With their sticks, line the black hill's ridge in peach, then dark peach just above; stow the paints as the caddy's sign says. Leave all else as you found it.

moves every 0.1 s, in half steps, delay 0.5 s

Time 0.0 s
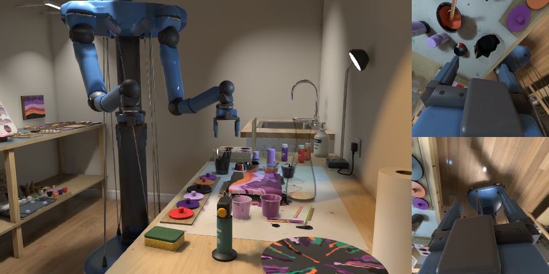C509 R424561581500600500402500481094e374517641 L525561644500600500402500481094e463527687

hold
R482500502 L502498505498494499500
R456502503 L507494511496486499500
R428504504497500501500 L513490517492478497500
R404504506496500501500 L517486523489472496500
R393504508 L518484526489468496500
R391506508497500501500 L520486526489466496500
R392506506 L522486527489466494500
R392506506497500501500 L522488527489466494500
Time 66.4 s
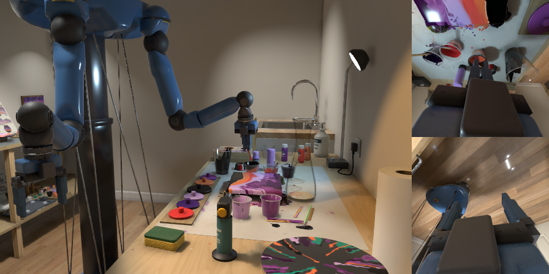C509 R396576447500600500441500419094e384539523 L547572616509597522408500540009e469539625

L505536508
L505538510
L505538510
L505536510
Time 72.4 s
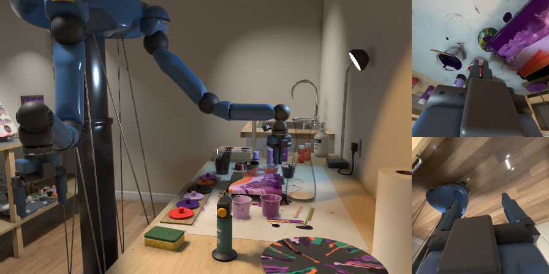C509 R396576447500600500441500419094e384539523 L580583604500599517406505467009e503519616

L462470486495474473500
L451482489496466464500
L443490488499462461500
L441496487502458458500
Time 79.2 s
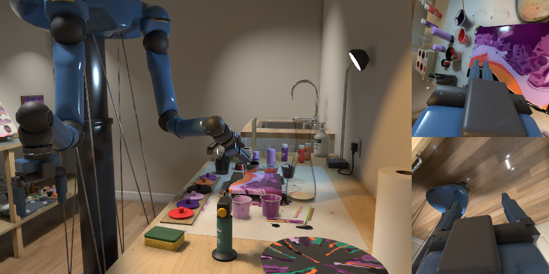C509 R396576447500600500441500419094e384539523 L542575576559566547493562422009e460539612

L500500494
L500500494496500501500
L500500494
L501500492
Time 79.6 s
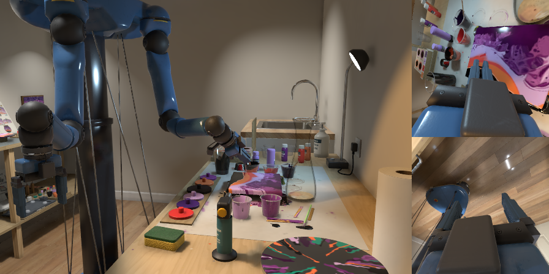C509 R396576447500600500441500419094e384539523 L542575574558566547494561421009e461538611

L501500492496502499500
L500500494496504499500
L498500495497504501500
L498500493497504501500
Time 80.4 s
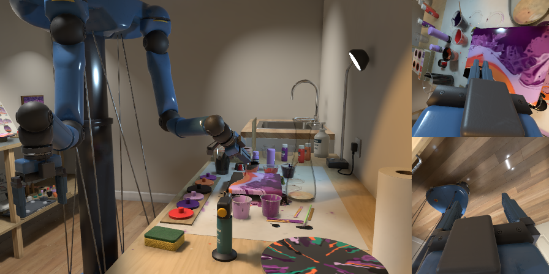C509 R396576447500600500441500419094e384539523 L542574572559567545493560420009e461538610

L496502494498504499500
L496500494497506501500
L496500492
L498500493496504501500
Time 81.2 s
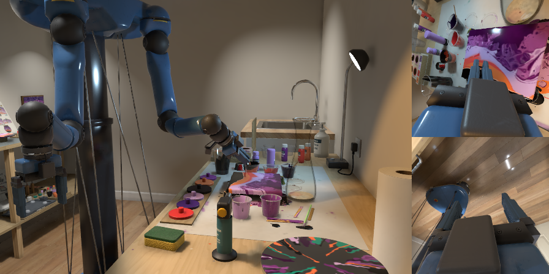C509 R396576447500600500441500419094e384539523 L541574569562568539487558420009e459539612

L496500492497504501500
L498500495497506501500
L498500495496506501500
L496500494496506499500
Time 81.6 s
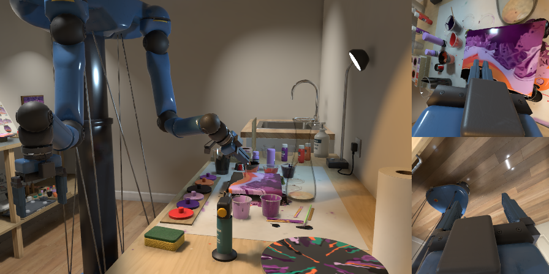C509 R396576447500600500441500419094e384539523 L540574568563569536484557420009e458539613

L496500494498508499500
L498500495
L500496494
L506490494
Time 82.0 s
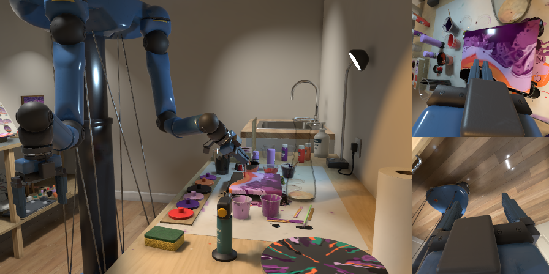C509 R396576447500600500441500419094e384539523 L540574566564569533481556419009e457539614

L511484493
L508486496
hold
hold
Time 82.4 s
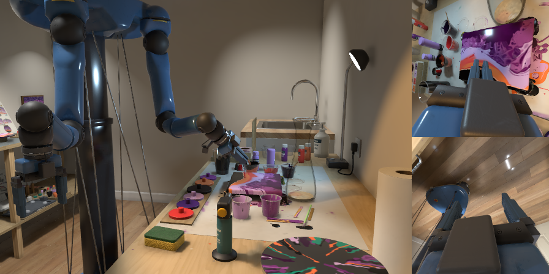C509 R396576447500600500441500419094e384539523 L539573565565569530478555420009e457540614

hold
hold
L514490516497500501500
L530480534495500502500
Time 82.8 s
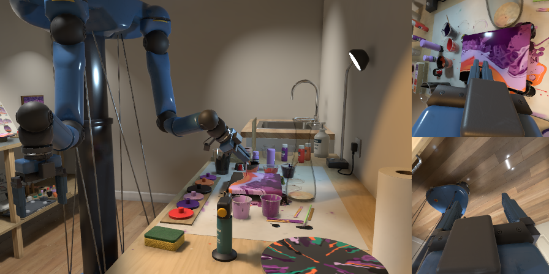C509 R396576447500600500441500419094e384539523 L540571564565570530478555420009e458539613

L546476555492498504500
L557478567490498503500
L563482574489498502500
L564484576487498502500
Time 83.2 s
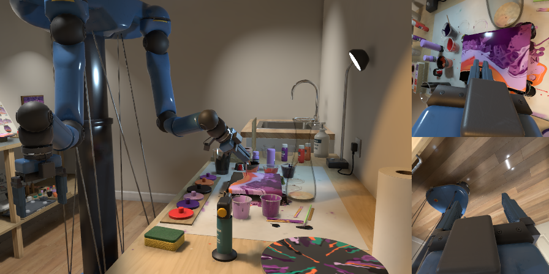C509 R396576447500600500441500419094e384539523 L541571565565570530478555420009e458539613

L564486576487498502500
L562486575487498502500
L562488575489498502500
L559494572489498502500
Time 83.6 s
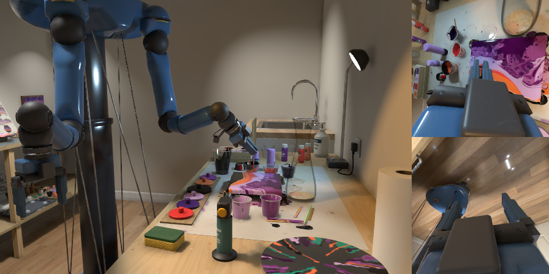C509 R396576447500600500441500419094e384539523 L553566579563574525477548415009e460540619

L545506559491500501500
L528516540496500501500
L512512521498500499500
hold
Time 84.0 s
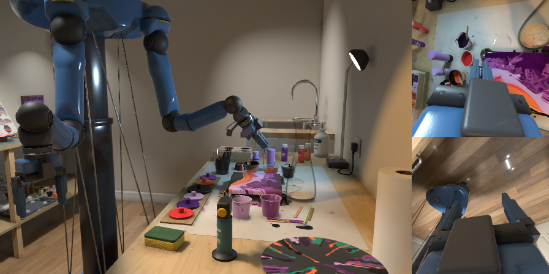C509 R396576447500600500441500419094e384539523 L567563596561577518478539411009e464540623

hold
hold
L502520507
L505540517499498502500
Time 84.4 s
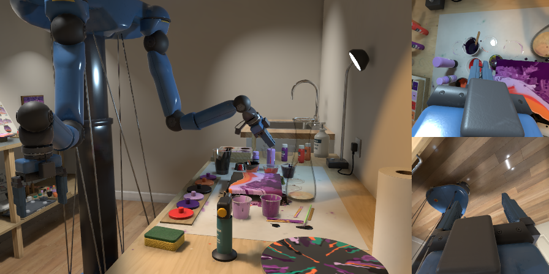C509 R396576447500600500441500419094e384539523 L574565605560578515478534409009e466539624

L505550521
L506552519500500500500
L502550518
L501542515
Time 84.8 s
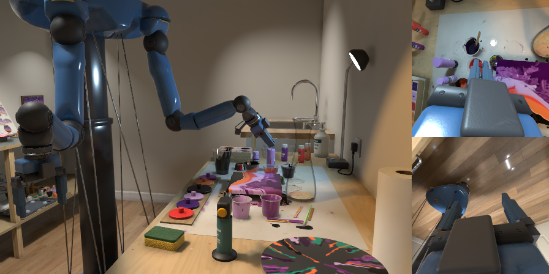C509 R396576447500600500441500419094e384539523 L574565606561578514477534409009e466539625

L501524509
hold
hold
hold
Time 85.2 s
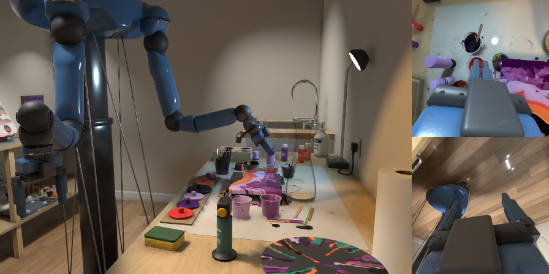C509 R396576447500600500441500419094e384539523 L575577610560579515478534409009e465540626

L500500500
hold
hold
L498478493
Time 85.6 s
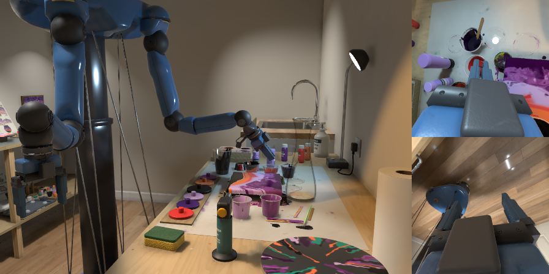C509 R396576447500600500441500419094e384539523 L575581611560578515478534409009e464540627

L495454483
L495440479
L494436476
L486442469504500499500
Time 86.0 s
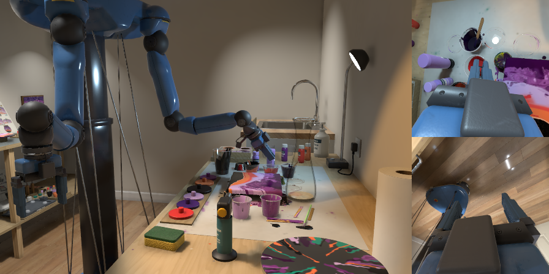C509 R396576447500600500441500419094e384539523 L575581611560579515478534409009e464540627

L475454457509498499500
L459474443513498498500
L447490430518498498500
L440502425520498499500
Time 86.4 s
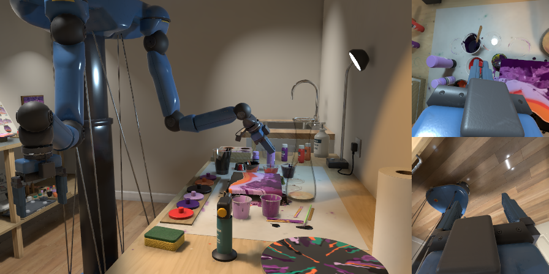C509 R396576447500600500441500419094e384539523 L574569607560579515478534409009e465540626

L436506424520498497500
L435510426520498497500
L437514428520498497500
L437516428520498497500
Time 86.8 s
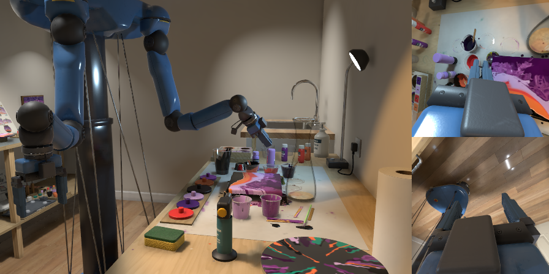C509 R396576447500600500441500419094e384539523 L566563595561576523479543412009e464539621

L438520431519500494500
L449530441517500495500
L462540459511500498500
L480536478506500500500
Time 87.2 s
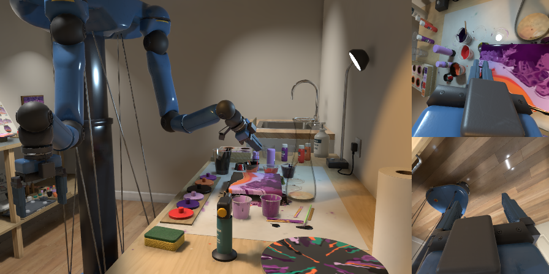C509 R396576447500600500441500419094e384539523 L552565579562569536482557420009e461539615

L494526494
L500518500
L500514500
L500508500
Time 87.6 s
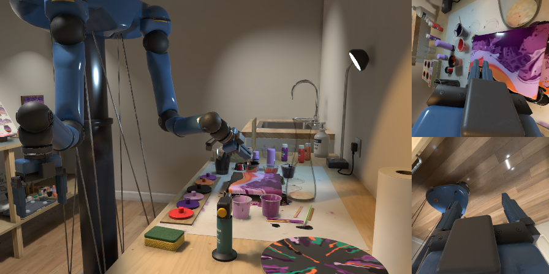C509 R396576447500600500441500419094e384539523 L540571566565562544485568428009e460537608

hold
hold
hold
L498502499497502501500
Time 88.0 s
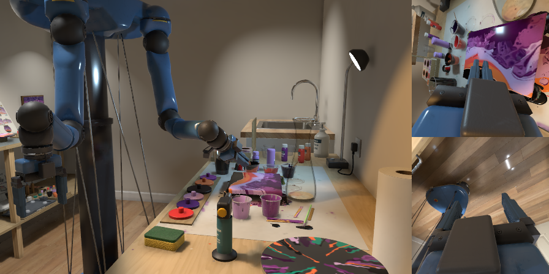C509 R396576447500600500441500419094e384539523 L540576565564562545485568429009e460537607

L497500497497504501500
L496500494496506501500
L495500492496506501500
L495500492497506501500
